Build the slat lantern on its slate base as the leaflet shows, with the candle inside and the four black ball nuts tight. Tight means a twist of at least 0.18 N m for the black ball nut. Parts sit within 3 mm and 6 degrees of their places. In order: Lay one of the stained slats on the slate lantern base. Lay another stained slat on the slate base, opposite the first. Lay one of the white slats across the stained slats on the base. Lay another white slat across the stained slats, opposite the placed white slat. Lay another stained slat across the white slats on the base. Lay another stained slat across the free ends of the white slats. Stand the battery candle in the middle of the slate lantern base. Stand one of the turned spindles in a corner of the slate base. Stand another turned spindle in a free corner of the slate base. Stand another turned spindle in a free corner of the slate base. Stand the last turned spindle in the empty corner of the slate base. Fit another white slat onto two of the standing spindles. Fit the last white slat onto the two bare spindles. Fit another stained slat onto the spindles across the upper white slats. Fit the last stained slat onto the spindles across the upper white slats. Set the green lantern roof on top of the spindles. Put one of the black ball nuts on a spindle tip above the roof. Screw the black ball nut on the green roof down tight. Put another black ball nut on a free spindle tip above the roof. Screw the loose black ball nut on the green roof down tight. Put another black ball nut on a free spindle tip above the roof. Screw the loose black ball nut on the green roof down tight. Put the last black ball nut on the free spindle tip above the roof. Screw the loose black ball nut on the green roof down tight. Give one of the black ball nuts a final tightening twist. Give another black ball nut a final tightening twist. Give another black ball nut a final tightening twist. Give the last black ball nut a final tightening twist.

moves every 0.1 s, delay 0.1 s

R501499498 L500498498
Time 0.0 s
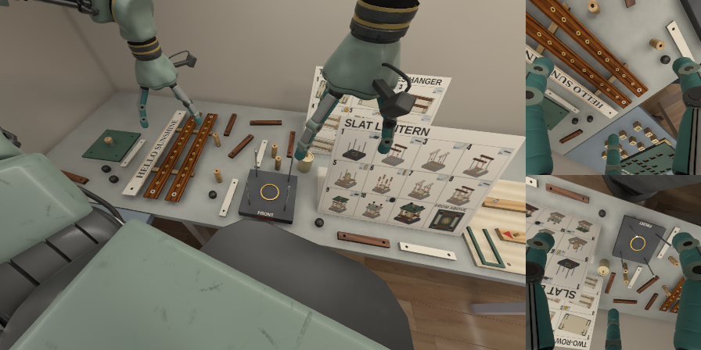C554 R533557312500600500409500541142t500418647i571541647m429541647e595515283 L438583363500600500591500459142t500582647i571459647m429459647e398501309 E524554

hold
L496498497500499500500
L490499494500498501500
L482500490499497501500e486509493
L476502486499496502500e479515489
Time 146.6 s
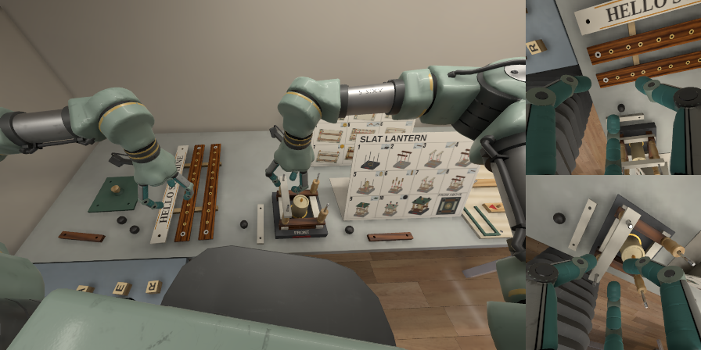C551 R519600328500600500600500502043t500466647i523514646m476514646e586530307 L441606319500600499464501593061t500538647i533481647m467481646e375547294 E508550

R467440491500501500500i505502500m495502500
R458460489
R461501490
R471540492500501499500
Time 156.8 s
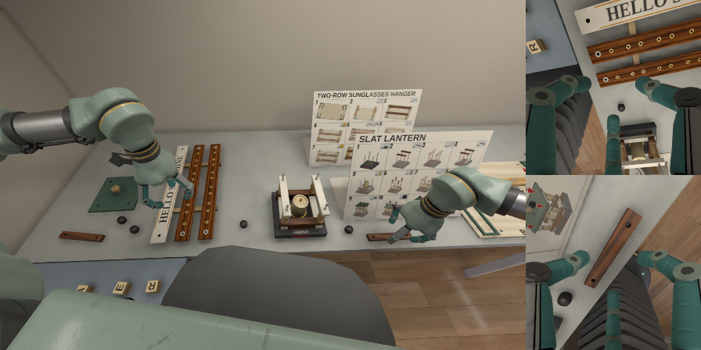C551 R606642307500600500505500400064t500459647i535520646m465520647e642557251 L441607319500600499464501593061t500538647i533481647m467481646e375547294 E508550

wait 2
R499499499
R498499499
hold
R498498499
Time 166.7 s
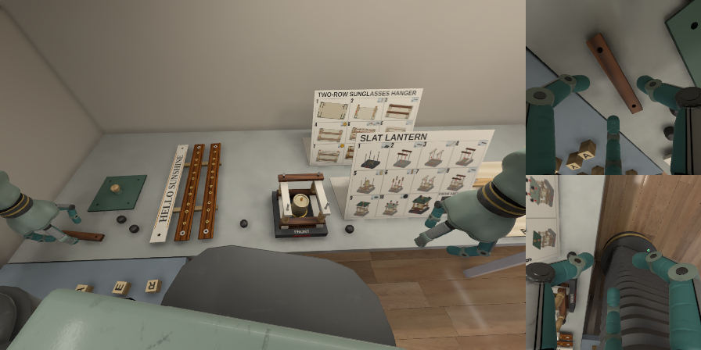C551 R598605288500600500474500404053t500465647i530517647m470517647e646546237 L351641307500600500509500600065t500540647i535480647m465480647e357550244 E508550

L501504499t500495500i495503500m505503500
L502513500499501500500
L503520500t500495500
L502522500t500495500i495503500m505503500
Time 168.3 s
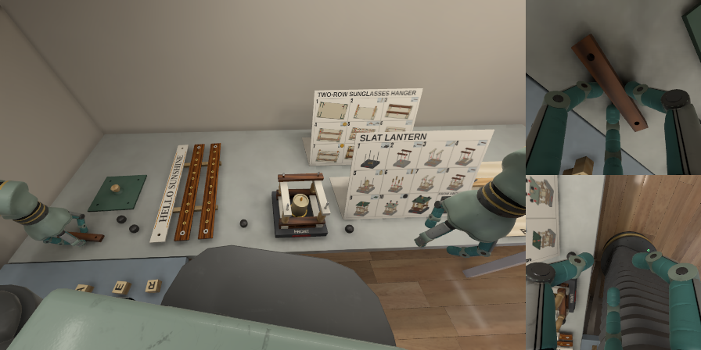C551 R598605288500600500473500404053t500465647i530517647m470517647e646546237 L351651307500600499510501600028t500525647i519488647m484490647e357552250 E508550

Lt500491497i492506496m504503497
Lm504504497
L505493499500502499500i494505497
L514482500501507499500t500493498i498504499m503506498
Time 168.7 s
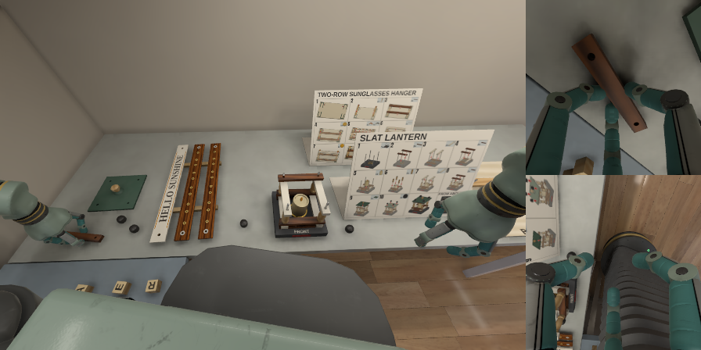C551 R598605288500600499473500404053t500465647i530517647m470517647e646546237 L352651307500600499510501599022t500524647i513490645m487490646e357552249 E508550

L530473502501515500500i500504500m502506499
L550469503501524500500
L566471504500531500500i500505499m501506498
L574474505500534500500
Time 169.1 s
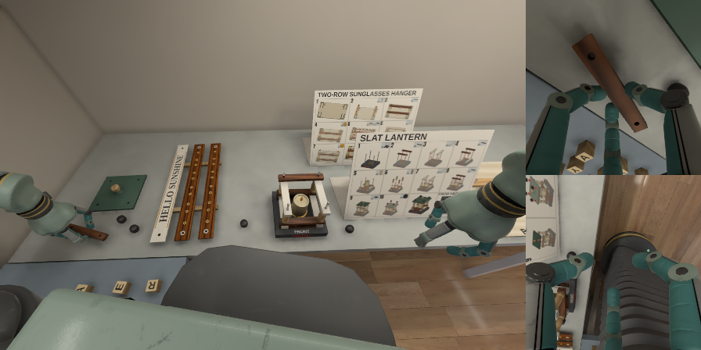C551 R598605288500600500473500404053t500465647i530517647m470517647e646546237 L363643308501600500529500596023t500524647i514490646m487490646e357550246 E508550

L576476506500535500500
L576478505500536500500i496503498m504504498
L576478505500536500500
L576479505500536499500
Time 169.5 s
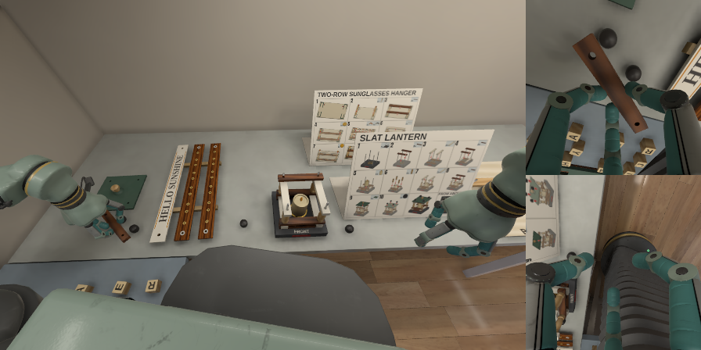C551 R598605288500600499473500404053t500465647i530517647m470517647e646546237 L393634310500600500570500571022t500524647i513490645m488490645e358551254 E508550

L576478505500536499500
L576478505500536499500i499505499m501505498e516508558
L576478505500536500500e523506565
L575478506500536500500e532502572
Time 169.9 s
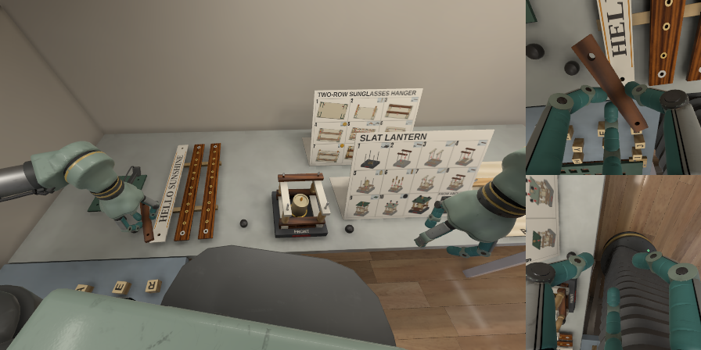C551 R598605288500600499473500404053t500465647i530517647m470517647e646546237 L419627312501600500594499534020t500524647i512490645m489490645e363554272 E508550

L575479505500536500500e539499574
L576479505500535500500
L576478505500535499500
L576478505500535499500
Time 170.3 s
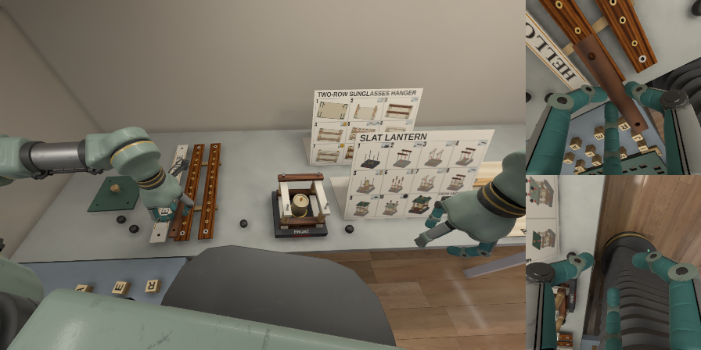C551 R598605288500600499474499404053t500465647i530517647m470517647e646546236 L446620314500600500600500492020t500524647i512490645m489491644e378553298 E508550

L575478505500536499500t500492497i500505499m500505500
L576478505500536500500
L576479504500536500500
L576479504500536500500
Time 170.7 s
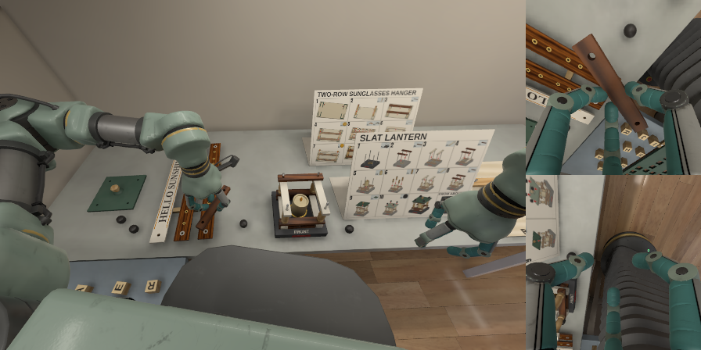C551 R598605288500600499473500404053t500465647i530517647m470517647e646546236 L472613316500600500587500450020t500524647i512490645m489491645e402549319 E508550

L575478505501536499500
L575478505500536499500
L575479505500536499500
L575480505500536499500
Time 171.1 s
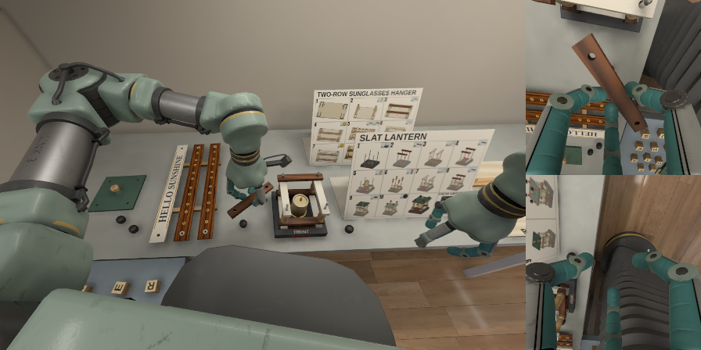C551 R598605288500600499473500404053t500465647i530517647m470517647e645546236 L495606318500600500562500421020t500524647i512490645m489491645e423543327 E508550

L574483505501536499500
L571487505501536499500i501505499m499506499
L560494504500532499500
L544502502500525499500
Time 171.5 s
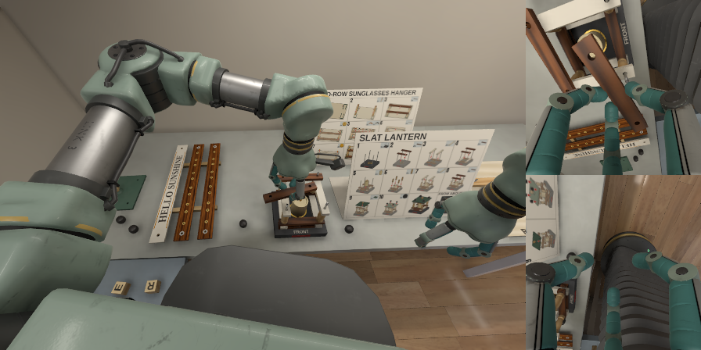C551 R598605288500600499473500404053t500465647i530517647m470517647e645546236 L524601320500600500518500402020t500524647i512491645m489491645e454535329 E508550

L526506501500516499500
L511505500501509499500
hold
hold
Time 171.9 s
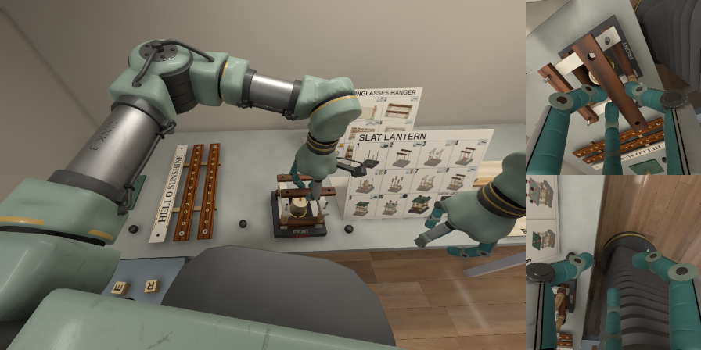C551 R598605288500600499474500404053t500465647i530517647m470517647e645546236 L531603321500600500503500400020t500524647i512491645m489491645e461535328 E508550

hold
hold
L500503493499500500500
L501507488498500500500
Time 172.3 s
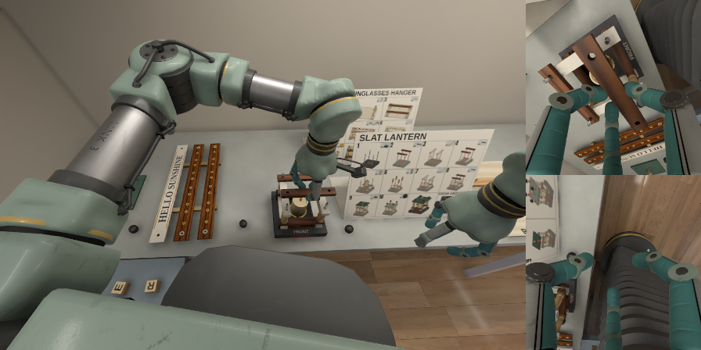C551 R598605288500600500474500404053t500465647i530517647m470517647e645546236 L531603321501600500503500400020t500524647i512491645m489491645e461535328 E508550

L500510487
L500510491
L499509495e503512501
L499507498
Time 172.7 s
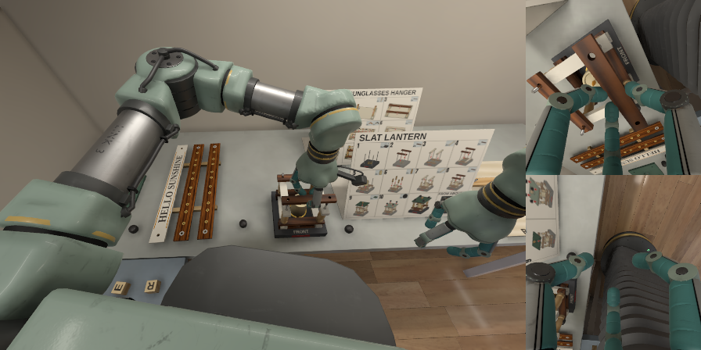C551 R598605288500600500473500404053t500465647i530517647m470517647e645546236 L531607317500600499503499400020t500524647i512491645m489491645e462539329 E508550

L498506498
L499506499500500500500
L499511499
L499516499
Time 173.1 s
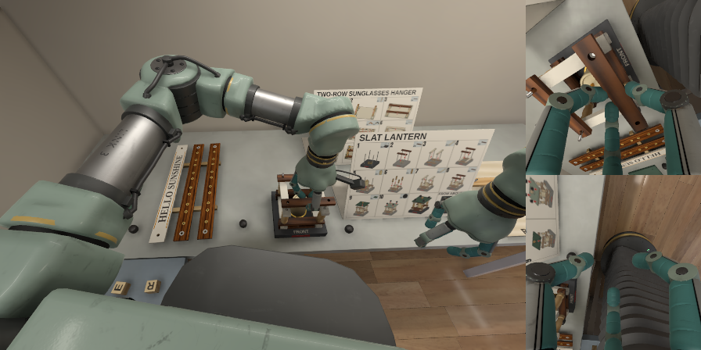C551 R598605288500600499473500404053t500465647i530517647m470517647e645546236 L531610317500600498503498400020t500524647i512491645m489491645e462541329 E508550

L499519499
L499517499
L499510499
hold
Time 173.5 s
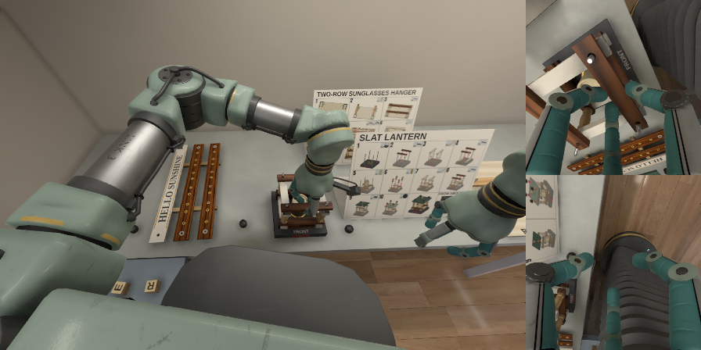C551 R598605288500600500473500404053t500465647i530517647m470517647e645546236 L531616317500600498503498400020t500524647i512491645m489491645e463545329 E508550

hold
hold
Lt500493497i501503500m499503499
L498495499t500498499i500501500m500501500
L498484499501500500500t500501500i501500500m499500500
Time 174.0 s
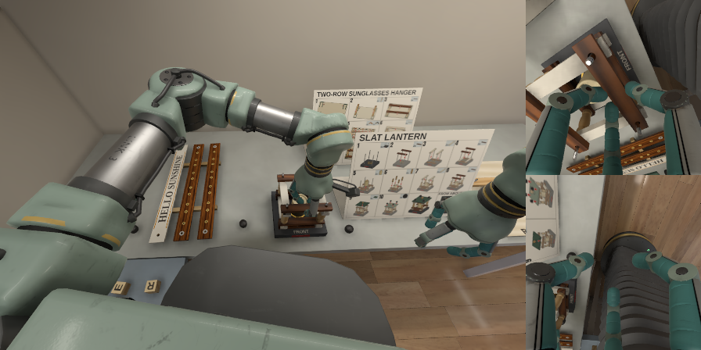C551 R598605288500600500473500404053t500465647i530517647m470517647e645546236 L531616317500600498503498400021t500525647i512490645m489491645e463545329 E508550

L495471500501499500500t500502500i502499500m498499500
L479466503501493500500t500503500i504498500m496499500
L459469507501486500500t500504500i505498500m495498500
L439482511500481500500t500510499i513494501m485493501
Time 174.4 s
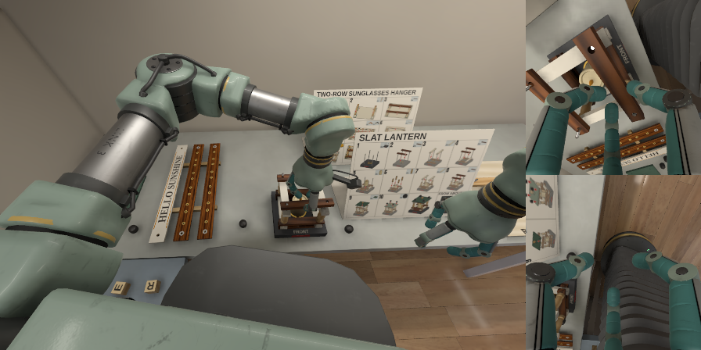C551 R598605288500600500473500404053t500465647i530517647m470517647e645546236 L525607318500600500510500401028t500528647i515489645m486490645e456538330 E508550

L429494514500478500500t500512499i517492501m482491501e432501500
L424505515500476501500t500509499i515493501m484492501e427509496
L424510514500476501500t500504500i510495501e426512491
L424513513500476501500e427513486
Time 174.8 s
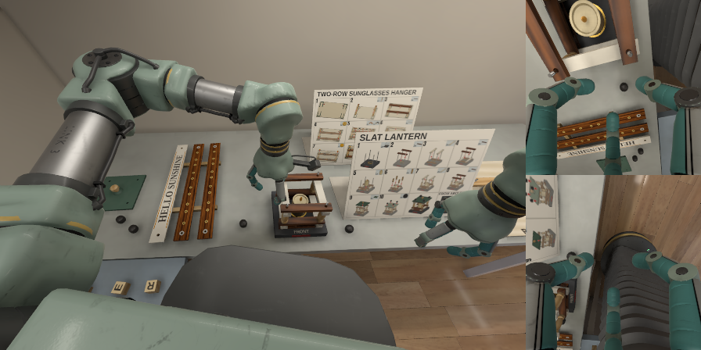C551 R598604288500600499473499404053t500465647i530517647m470517647e645546236 L501606324500600500537500407059t500539647i531481646m468481646e431539328 E508550

L425513513500477500500
L424515514500477500500m499500500
L424516514500477500500
L424515514500477501500
